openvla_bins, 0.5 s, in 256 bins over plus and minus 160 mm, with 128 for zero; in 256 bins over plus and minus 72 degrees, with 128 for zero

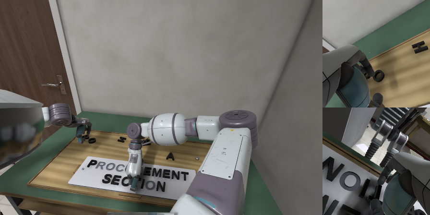R -123 369 722, -5 89 46, -13 45 -89, 24, tips 24 28 133, 25 88 135, 9 55 79. L -447 178 864, -5 89 45, 3 45 -89, 28, tips 24 -24 134, 25 -92 135, 9 -54 93. Base. Camera 689, 5 -89 -46

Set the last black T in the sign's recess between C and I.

128 133 131 128 128 128 18 128 128 128 128 128 128 128 128 128 128 128 128 128 128 128 61 128 128 128 128 128 128 128 128 128 128 128 128
